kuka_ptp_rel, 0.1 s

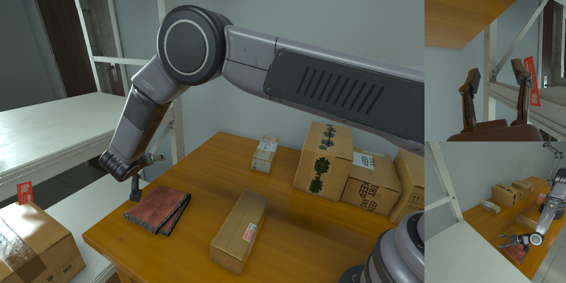R joints -52 71 74 -87 54 123, 489 369 110, 82 -26 -51, 16 96 -24, 46. Camera -54 335 436, 86 -24 -45, -26 -96 1

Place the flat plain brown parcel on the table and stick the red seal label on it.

PTP_REL {A1 -0.42, A2 2.94, A3 -3.82, A4 -4.47, A5 1.99, A6 2.97}
